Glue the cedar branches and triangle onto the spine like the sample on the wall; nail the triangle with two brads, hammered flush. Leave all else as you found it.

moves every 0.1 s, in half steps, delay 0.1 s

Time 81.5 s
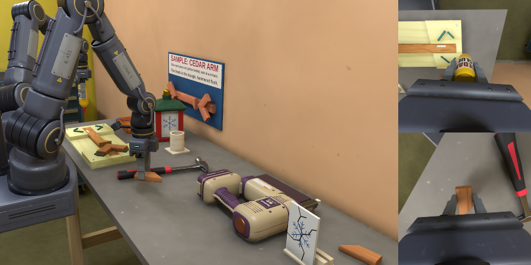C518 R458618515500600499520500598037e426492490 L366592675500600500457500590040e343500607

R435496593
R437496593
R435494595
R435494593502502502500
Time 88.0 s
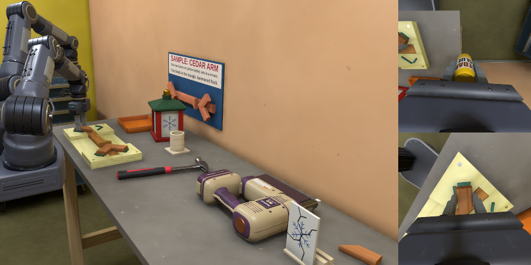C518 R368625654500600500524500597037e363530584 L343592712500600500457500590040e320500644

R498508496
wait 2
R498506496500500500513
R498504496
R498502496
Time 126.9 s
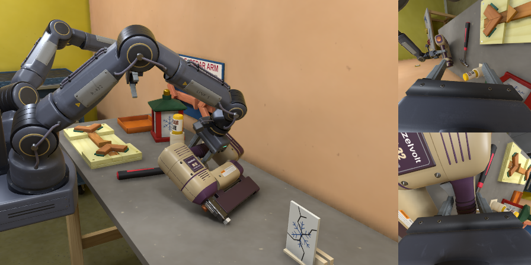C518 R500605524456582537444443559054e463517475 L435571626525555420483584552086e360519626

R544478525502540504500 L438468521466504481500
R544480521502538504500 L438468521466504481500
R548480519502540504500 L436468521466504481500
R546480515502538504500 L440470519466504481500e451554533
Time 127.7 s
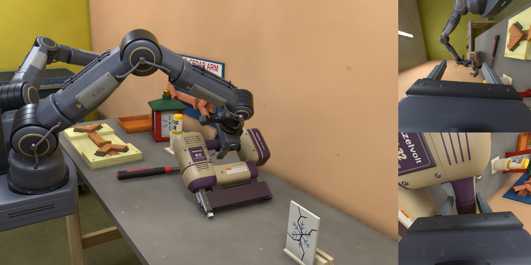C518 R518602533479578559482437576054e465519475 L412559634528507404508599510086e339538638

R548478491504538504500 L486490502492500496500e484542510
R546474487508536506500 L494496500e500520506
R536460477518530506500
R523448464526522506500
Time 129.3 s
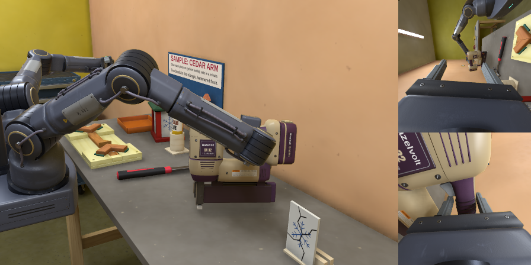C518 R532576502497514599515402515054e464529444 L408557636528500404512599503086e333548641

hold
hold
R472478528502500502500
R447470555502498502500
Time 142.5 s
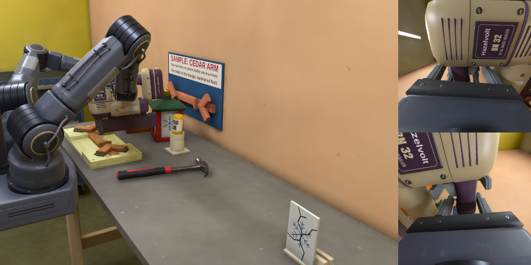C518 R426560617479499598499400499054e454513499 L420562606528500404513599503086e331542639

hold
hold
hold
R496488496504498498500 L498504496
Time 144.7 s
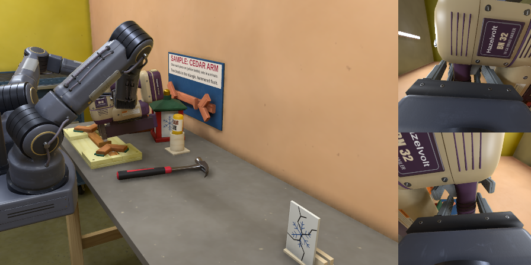C518 R425565618478495597492401493054e455516504 L419566606528500404513599503086e330545640

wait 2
L498498500500500498462
L496498500
hold
R490530490
R490532490
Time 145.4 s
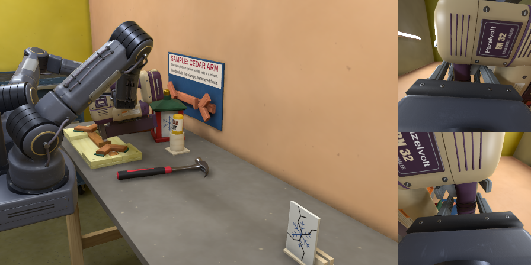C518 R425565618478495597492401493054e455516504 L419566606528499404513599503070e330546640

R490534490498498488500
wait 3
L498494498500500500531
hold
hold
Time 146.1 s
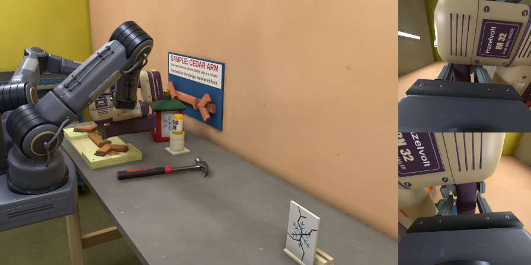C518 R425565618478494597492401492054e455516504 L419566606528500404513599503055e330545640

L498492498
hold
R490532490
R490526492
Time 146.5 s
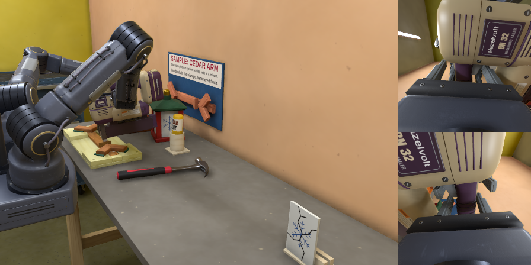C518 R425565618478494597492401492054e455516504 L419565606528500404513599503086e330545639

R492516492496498490500 L498500500
R492504492496498494500 L496498510
R494492492498498498500 L492496522
R494484492498498498500 L485494544
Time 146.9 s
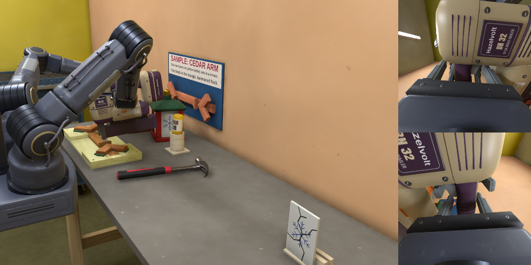C518 R425564618478495597492401493054e454516503 L419565607528499404513599503086e330545640

R496476494498498500500 L481492564
R498462496500498502500 L479492576
R500450496502500504500 L477490578
R500450496 L477490576500502502500
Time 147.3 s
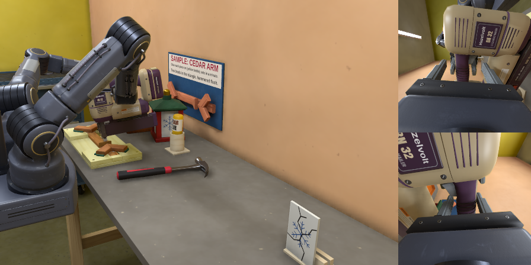C518 R425562617476499597492400496054e453513501 L416564620529499404513599503086e331547640

R498454496 L477492572
R498458498 L481494552
R500464498 L487496534
R500472496 L494496514
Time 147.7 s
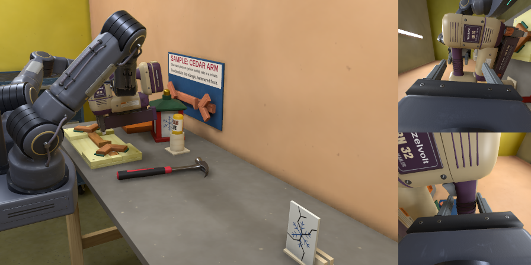C518 R425555617477499597493400497054e451509497 L411562635528500404512599503086e335550642

R498482496504500502500
hold
hold
hold
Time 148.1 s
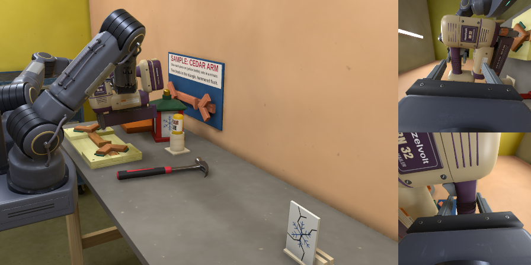C518 R425554617477498597493400497054e451509497 L411562638528500404512599503086e336551642

hold
L498500494
hold
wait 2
R502486488
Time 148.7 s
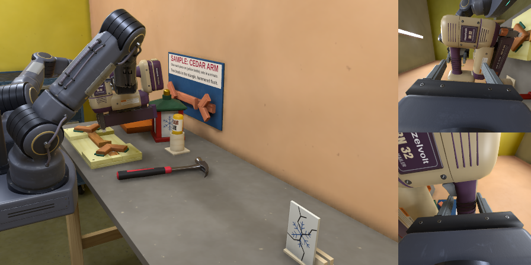C518 R425554617477498597493400497054e451509497 L411562637528499404512599503086e336551642

R504488478502500502500
R513490458500500502500e508498468
R517492442498500502500 L500496494
R527496424498502502500
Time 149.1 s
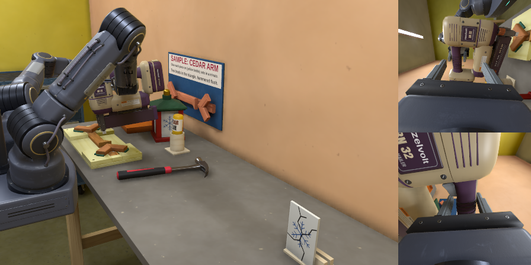C518 R427554612477500597494400498054e451508493 L411562638528499404512599503086e336551642

R529498414498502502500
R533500408496504502500
R533500406496502502500
R537500405496502502500
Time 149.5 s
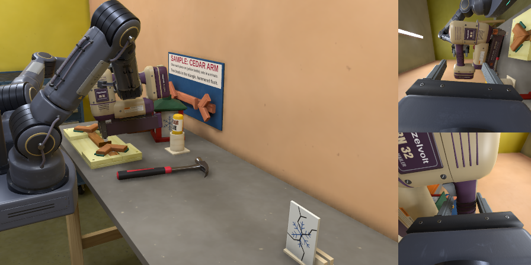C518 R434557595479505598494400504054e450504479 L411562637528499404512599503086e336551642

R541502405496502504500
R543502407496504504500
R545504409494502504500
R545504411494502504500
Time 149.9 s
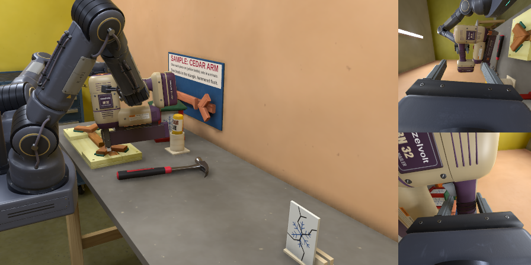C518 R443559576480510597495401509054e444500464 L411562637528499404512599503086e336551642

R551504411494502504500
R553504413496504504500
R555504415496504504500
R559504415494504504500
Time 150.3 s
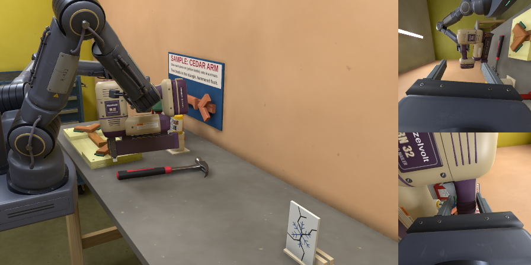C518 R453562558481515597496401515054e436497455 L411562637528499404512599503086e336551642

R563504417494502504500
R567504421494502504500
R569504427494502504500
R573504427494504506500
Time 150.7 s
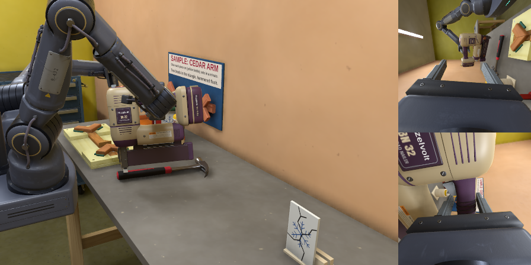C518 R466565542482520596497402520054e433497451 L411562637528500404512599503086e336551642

R575504429494504504500 L498500496502500498460
R575504431494502504500 L502502492504500496460
R579504435492502504500 L506504488508502490460
R583504435492504506500 L516510478516506484500
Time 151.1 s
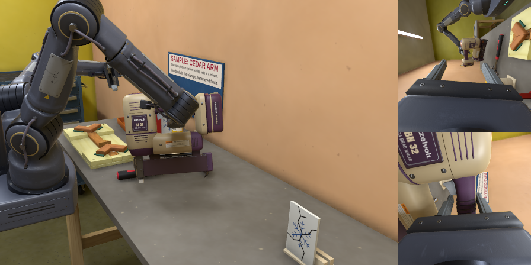C518 R482567528483525595499403526054e437499449 L411563636528501404514599505086e336551642

R581502439494504504500 L524516470522508478500
R585502441494504504500 L529518464526510474467
R587500443494502504500 L529518462526510472500e520504502
R587500445494502504500 L529520464528512470500
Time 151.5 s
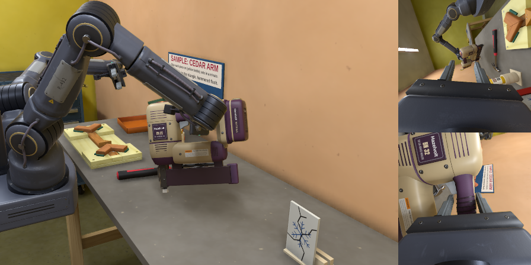C518 R499570516484531594501405532054e445505448 L417566630523512403530594519046e339550642

R585500447494502502500 L529522466528512472500
R585500449494504502500 L531518464526512472500
R589498449496504502500 L531520464526512472500
R589498447496504502500 L531520464526512472500
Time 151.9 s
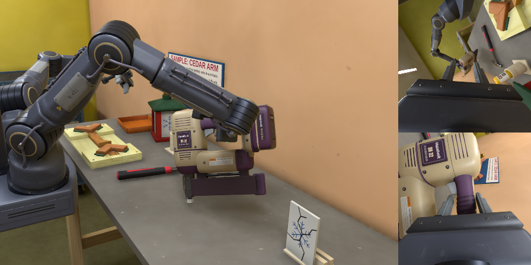C518 R517573505484536592503407536054e455514448 L424571623518527405549581532042e343550642

R583502453494504502500 L531520466528512472500
R554514485 L531520466526514472500
R520524524 L528520468526514472500
R493522558500502500500 L528520468526516472500
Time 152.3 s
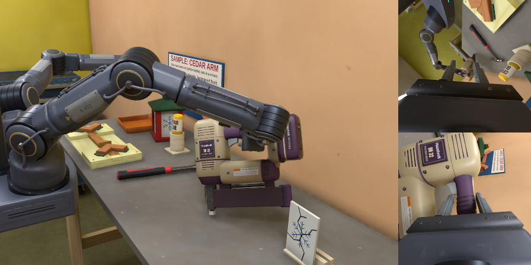C518 R532578498485539591504408540054e465527449 L432575616516541410567562540042e347548642

R481522574496502500500 L528520468526516474500
R475526582492502502500 L533520466524518474500
R477530578488502502500 L532520468524518474500
R477532574482504502500 L533518466524518474500
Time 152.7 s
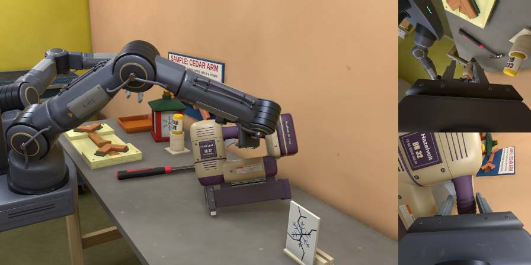C518 R530582512486548586500413549054e466525455 L438580609514554417582541541042e352546641

R477532566476504500500 L531518466524520476500
R477532556472504498500 L531516466524522476500e538502495
R479530550468506498500 L531518466524522476500e540504495
R487532542464504495500 L530518468524522478500
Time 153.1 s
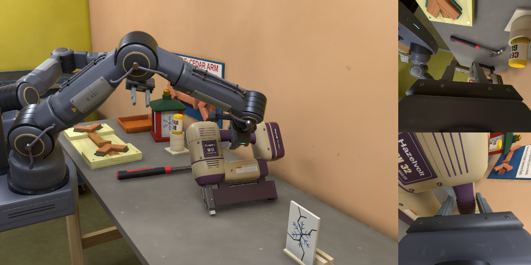C518 R527591526488564576495423564054e464520463 L446584603512566426593520533042e359546640

R489536536462502493500 L530518468524524480500
R494540530460500493500 L532518468524526480500
R492542528460498491500 L533518466524528482500
R488538524460494491500 L531518466524526484500
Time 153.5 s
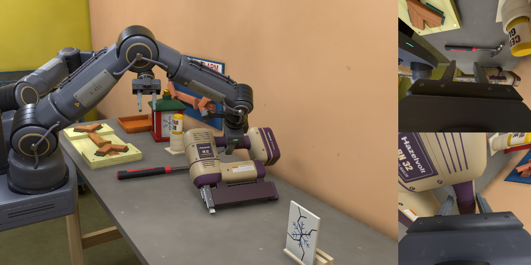C518 R525600535492581559491441580054e463517474 L453588596510576436599501517042e367545638

R480532516464486489500 L530516468524526484500
R466534505474476490500 L531516466524530484500
R452518491484468494500 L531516466522530486500
R444492475492462496500 L531518466522530486500
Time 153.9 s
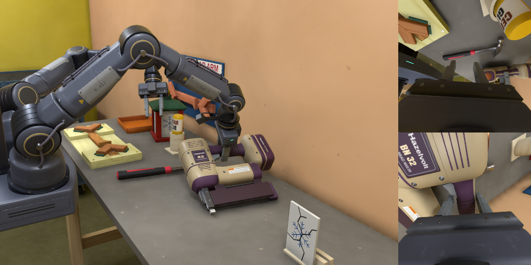C518 R520609539492591540479459589054e462517485 L460592590506585448599490496042e377543634

R445480465498458496500 L531516466522532488500
R449482463498458496500 L533516464522532488500e556508469
R453492463496460496500 L533516466522532490500
R457490461498460496500 L532516468520532492500
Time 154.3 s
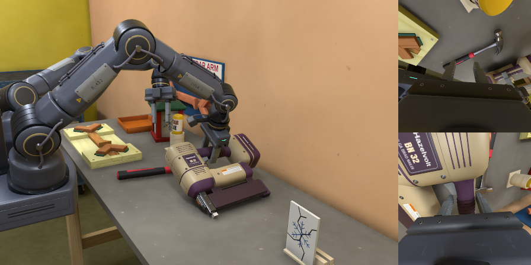C518 R508609534482592535455461580054e459514483 L467596583503592461595484472042e388543628

R457490457500458496500 L530516468520534494500
R461490451500458496500 L530516468520534494500
R463492447498458496500 L531516466520536494500
R467490445498458496500 L530516468520536496500
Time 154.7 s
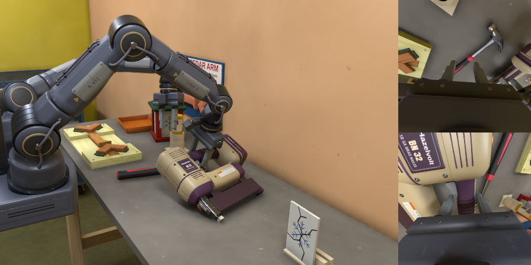C518 R500609527474592529436461566054e458511479 L474600577499597474584487447042e399543619

R471490444500458496500 L530516468520536498500
R479490440500458496500 L532514468518534498500
R483492438500458496500 L532514468518534498500
R487492440500458496500 L530514470520534498500
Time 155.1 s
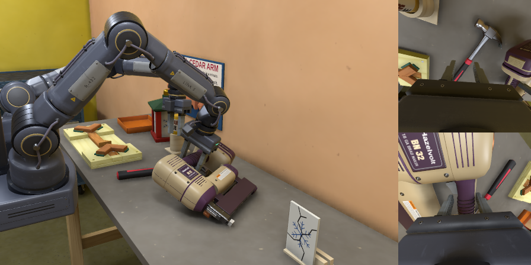C518 R494610516468593521420462546054e456509474 L481603570495599488568494427042e410544608

R491490440500458498500 L530514472520536498500
R497490438500458498500 L530514470520536498500
R505490436502458498500 L532516470520536500500
R513490438502458498500 L528520472518532500500e533528436
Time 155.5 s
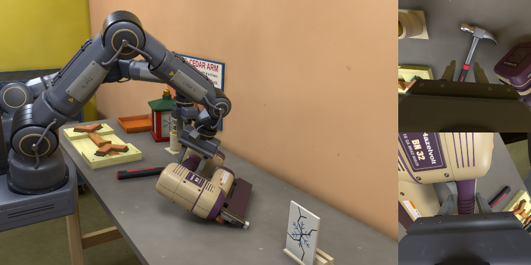C518 R493610504465593511410463523054e456509471 L488606564494600504547506412042e418546595

R519490438500458498500 L524526478514528500500e527528446
R527492440500458496500 L514530488508516498500e516522470
R535492443500458496500 L504526496504506498500
R543498447502458494500 L496516500
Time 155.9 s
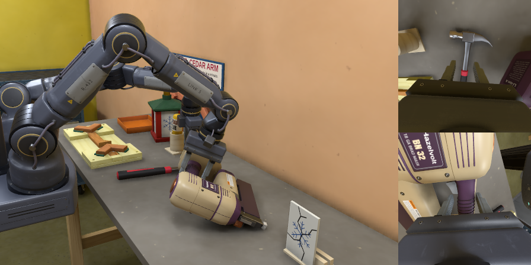C518 R497611492463593502407464499054e457510468 L493612560495599513532514406042e423550584

R551502453504460492500
R559510459504460488500 L498498502
R567516467506464484500
R572524479506466482500
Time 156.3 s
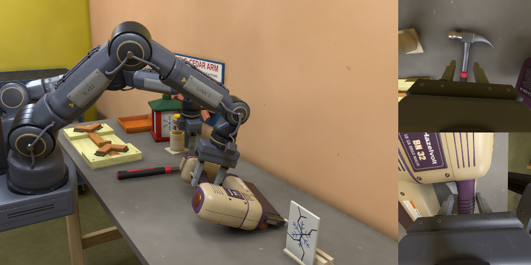C518 R507614482469595495409469474054e461515466 L493614560495599513532514406042e424551584

R574526489508470480500
R570528503510478480500
R564524511510486484500
R544514513506494490500
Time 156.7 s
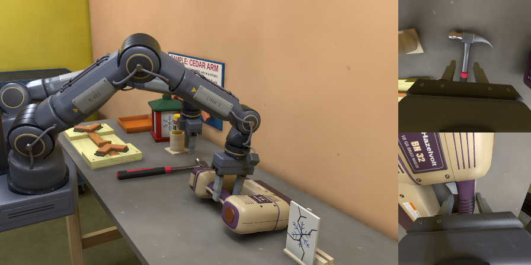C518 R522621481484599496412483455054e466521465 L493614560495599513532514406042e424551584

R516500506
hold
hold
hold
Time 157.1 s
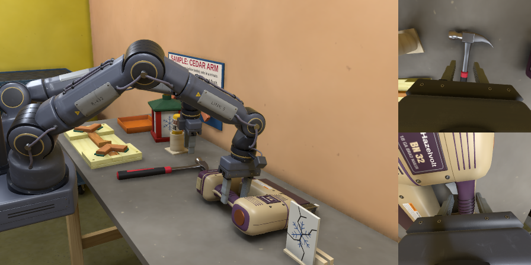C518 R526623482486599497412486454053e468525466 L493614561495599513532514406042e424551584

hold
L496498502
L496498504
L496498506
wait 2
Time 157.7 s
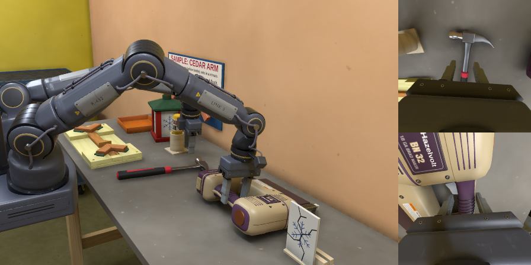C518 R526623482486599497412487454053e468525466 L493614561495599513532514406042e424551584

L496498500
R498502500502498496500
R500518498506498488500
R500540498510498482523
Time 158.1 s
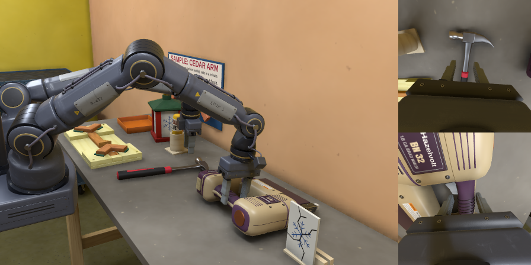C518 R526623482488599499412489453053e468525465 L493614561495599513532514406042e423551585

R496540498508500486500
R492532498504500494500
hold
hold
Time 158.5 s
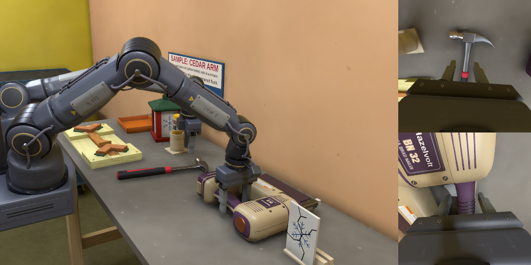C518 R527629482497600505412500452072e467523462 L493614561495599513532514406042e424551584

hold
hold
hold
hold
hold
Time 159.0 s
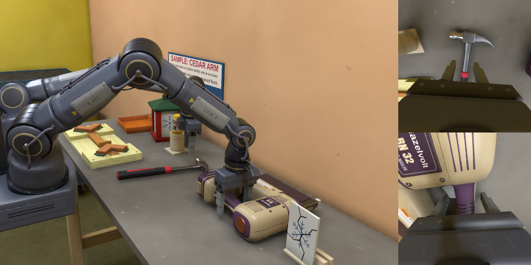C518 R526629482497600504412500453076e467524461 L493614561495599513532514406042e424551585

R496494502
R496482502
R498462500
R498432500
R498408500
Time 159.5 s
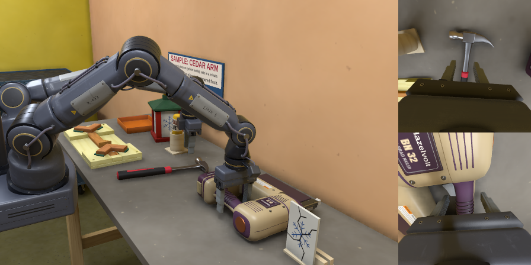C518 R526626482497600504412500453076e466522461 L493614561495599513532514406042e423551585

R498398502
R498406500
R496428500
R496458500
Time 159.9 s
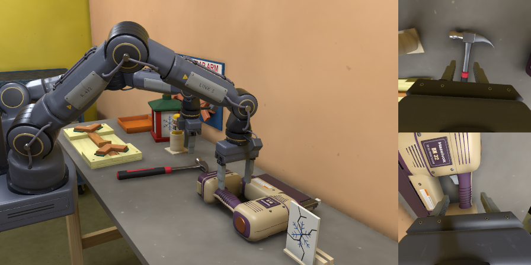C518 R526607482498600504412500452076e459514460 L493614561495599513532514406042e424551585

R496482502
R498494502
hold
hold
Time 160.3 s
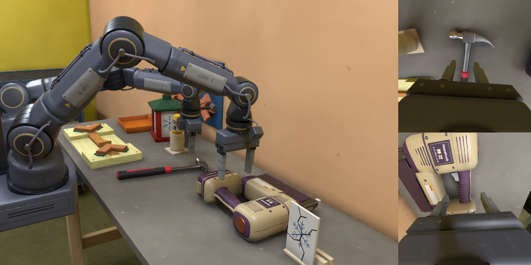C518 R526602482497600504412500452076e458512460 L493614561495599513532514406042e424551585

hold
hold
R496500502
R496502504
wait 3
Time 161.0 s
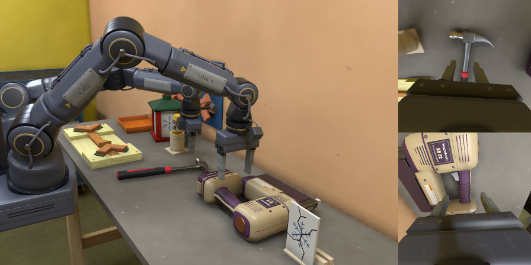C518 R526603482497600504412500453076e458512460 L493614561495599513532514406042e424551585

L496510502
L496526502
L496550502500502500500
L496564504
L496566502500502500500
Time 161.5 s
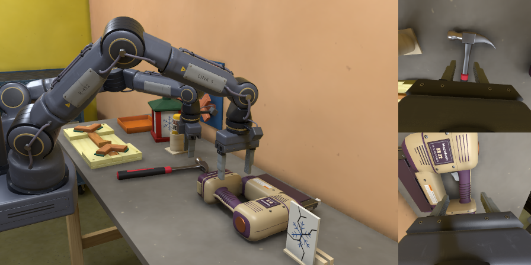C518 R526603482497600504412500453076e458512460 L493619561495599513532514406042e424553585

L496558502500502498500
L496544500
L496530500
L498516500
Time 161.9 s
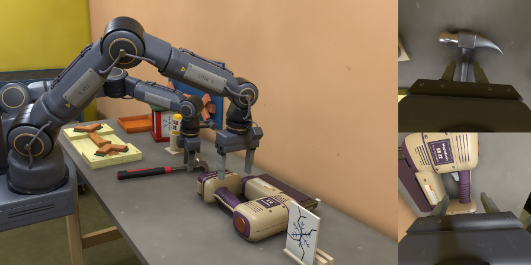C518 R526603482497600504412500453076e458512460 L492631562496599513530514406042e425559586

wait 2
L498502502500500500500
L498502502500500500460
L498502502500500500460
L498500502500500500460
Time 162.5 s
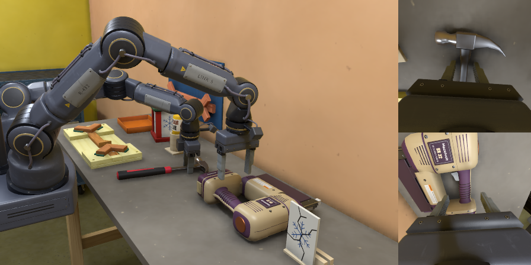C518 R526603482497600504412500453076e458512461 L492633561496599513530513406042e425560586

hold
L498500502502500500460
L496500500
hold
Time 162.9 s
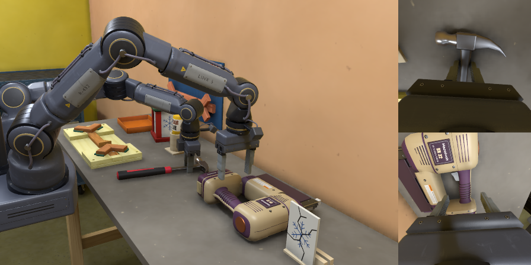C518 R526603482497600504412500453076e458513461 L493633562496599513530513406028e425560586

hold
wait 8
L496488500e500504500
L496474500
L496446502498498498500
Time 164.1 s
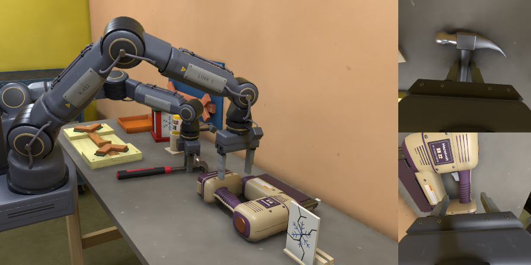C518 R526603482497600504412500453076e458512460 L492633562495599513530514406028e425560586

L492424504496496492500
L484420512490492484500
L476434518484488476500
L472448522480486472500
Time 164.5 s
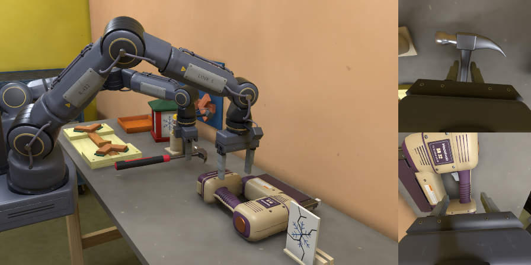C518 R526603482497600504412500453076e458512460 L491620563503600509535507406028e421552592

L470458522478486472500e439478591
L470462520478486472500e437484583
L470464520480486474500
L470464522478488474500
